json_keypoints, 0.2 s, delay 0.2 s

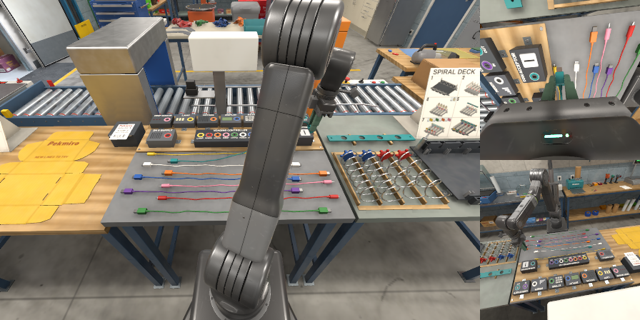R 540 -267 1004, -1 11 -99, -100 -1 0, 17. Base. Head 0 45. Camera -87 -1 1452, 71 0 -71, 0 -100 0
{"arm": {"points": [540.8, -280.4, 1123.1, 558.5, -266.8, 1003.7, 521.7, -267.4, 1003.9]}, "base": [0.0, 0.0, 0.000], "head": [0.001, 0.784]}

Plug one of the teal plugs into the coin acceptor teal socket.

{"arm": {"points": [579.4, -300.7, 1118.6, 588.4, -252.1, 1008.8, 568.1, -252.5, 1008.8]}}
